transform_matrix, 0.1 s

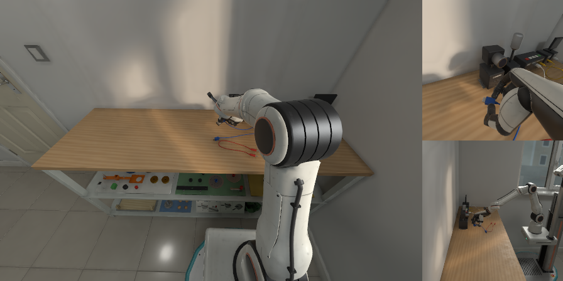R 749 106 51, 31 31 -90, 66 -75 -3, 5, tips 25 48 154, 26 84 156, 9 64 89, -15 61 79, -31 59 72. Base. Camera 23 159 614, 71 2 -71, 3 -100 0
matrix: 0.683 0.661 0.312 0.749 0.585 -0.750 0.309 0.106 0.438 -0.029 -0.899 0.051; gripper: 0.005; thumb: 0.025 0.048 0.154; index: 0.026 0.084 0.156; middle: 0.009 0.064 0.089; ring: -0.015 0.061 0.079; little: -0.031 0.059 0.072
base: 0.000 0.000 0.000

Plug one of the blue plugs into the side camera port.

matrix: 0.790 0.475 0.387 0.752 0.421 -0.880 0.221 0.083 0.446 -0.012 -0.895 0.056; gripper: 0.000; thumb: 0.027 0.068 0.145; index: 0.029 0.065 0.146
